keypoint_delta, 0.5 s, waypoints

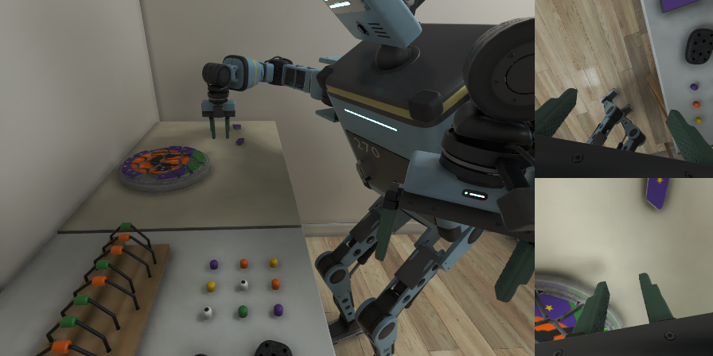R -164 365 994, 0 100 0, 100 0 9, 38. L 194 238 237, 0 100 0, -88 0 47, 110. Base. Camera 439, 1 48 88, 100 -1 0

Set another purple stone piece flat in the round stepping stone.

R556520610501501517499501483 L500500500 B500500500
